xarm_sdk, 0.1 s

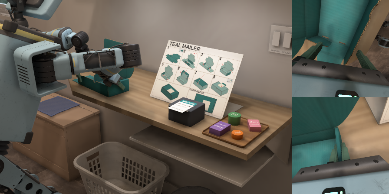R 569 -113 33, 67 -4 -74, -4 -100 2, 9. L 527 101 60, 16 -1 -99, -99 1 -16, 109. Base. Camera -672 -1470 738, 67 64 -38, 68 -73 -2
right.set_servo_cartesian([569.5, -112.6, 32.8, 178.7, -42.4, -1.2])
right.set_gripper_position(72)
left.set_servo_cartesian([527.4, 100.9, 60.4, -170.6, -0.7, -90.5])
left.set_gripper_position(844)
base.move(0.0, 0.0, 0.0)

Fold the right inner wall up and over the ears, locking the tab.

right.set_servo_cartesian([566.6, -109.8, 32.0, 180.3, -41.7, 0.4])
right.set_gripper_position(40)
left.set_servo_cartesian([529.4, 100.8, 58.5, -170.6, -0.7, -90.5])
left.set_gripper_position(850)
